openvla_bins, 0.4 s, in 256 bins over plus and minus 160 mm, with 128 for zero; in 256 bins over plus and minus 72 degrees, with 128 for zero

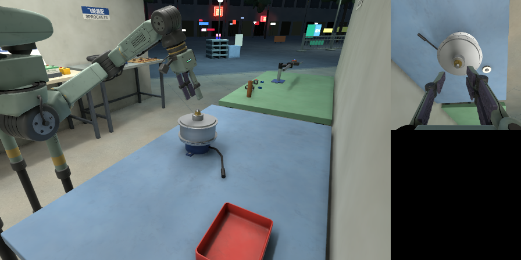R -6 -129 757, 33 81 49, -60 -22 77, 46. Base. Camera 1234, 0 -90 -43

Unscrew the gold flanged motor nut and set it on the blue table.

136 136 135 123 131 159 97 128 128 128
